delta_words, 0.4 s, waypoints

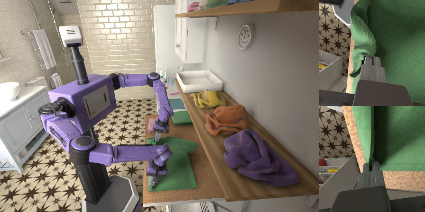R -64 744 556, -29 96 -2, 96 29 6, 4. L -39 698 845, -30 95 -2, 95 30 6, 2. Base. Camera 1647, -2 47 88, 100 3 0

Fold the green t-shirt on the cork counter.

R right 12 down 10 away 1 tipleft 4 open 1 L right 39 down 31 away 2 tipnear 1 tipleft 4 open 1
